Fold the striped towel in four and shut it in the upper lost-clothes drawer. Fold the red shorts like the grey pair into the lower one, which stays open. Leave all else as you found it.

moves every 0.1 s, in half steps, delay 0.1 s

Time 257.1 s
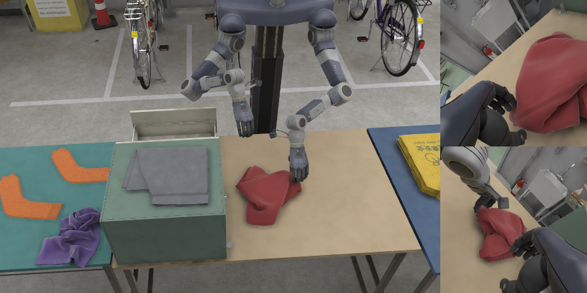C545 R525795565501600501532501405049t515515624i521579626m504579626r487579621l473582609e462786628 L575831529501600501494499600042t515481624i521425625m504424626r488424622l472422610e634781606

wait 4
L502498501
hold
hold
Lt500496500i500502500m500501500r500506500l500506500
Lt501488498i500506499m500504499
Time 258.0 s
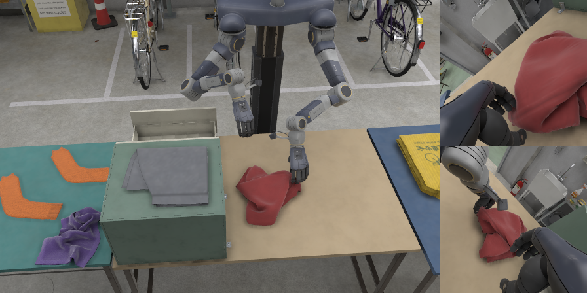C545 R525795565501600501532501405049t515515624i521579626m504579626r487579621l473582609e462786628 L575832528501600501494500600042t515481624i521424625m504424626r488424622l472422610e633781607

Lt501481496i500510499m500506499
Lt501483496i500510499m500506499r500503500l501503500
Lt501486497i500509499m500506499r500504500l501503500
Lt500496499i500505499r500505500l500505500
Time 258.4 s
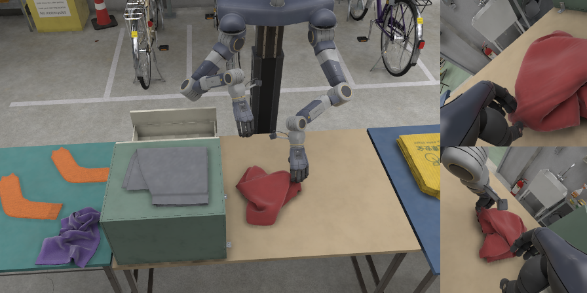C545 R525795565501600501532501405049t515515624i521579626m504579626r487579621l473582609e462786628 L575832528501600501494500600019t516465621i521433625m504430625r488430622l472428610e633781607

Lt500501501i500502500m500503500r500505500l500505500
Lt499504502m500502500r500505500l500505500
Lt500504502i500500501r500503500
Lt500506502i500498501m500500501r500499500l500499500
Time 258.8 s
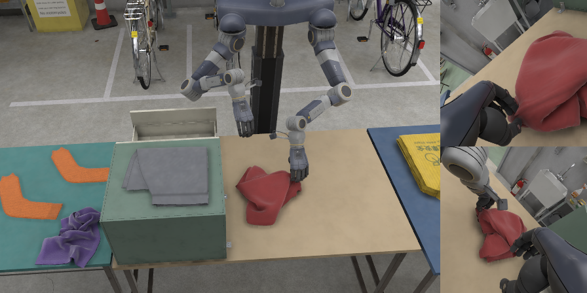C545 R525795565501600501532501405049t515515624i521579626m504579626r487579621l473582609e462786628 L575832528501600500494500600012t516463622i521437624m504434624r488436622l472434610e633781607

Lt500504502i500499501m500499501r500501500l500501500
Lt500495499i500503499m500501500l500502500
Lt501486496i500508498m500504499r500503500
Lt501482494i500510497m500505498l500502500
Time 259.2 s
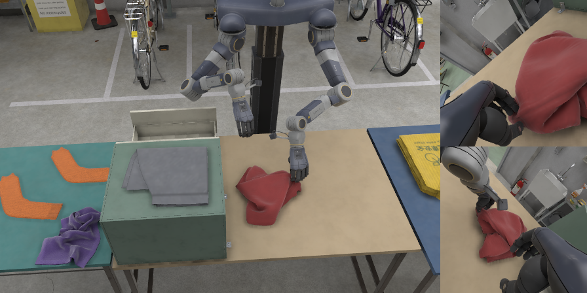C545 R525795565501600501532501405049t515515624i521579626m504579626r487579621l473582609e462786628 L575832528501600501494500600017t515467624i521436625m504434625r488438622l472436610e633781607

Lm500504499r500502500
Lm500503499r500502500l500502500
Li499507498
Lt501492497m500502500r500502500
Li499508498m500502500l500501500
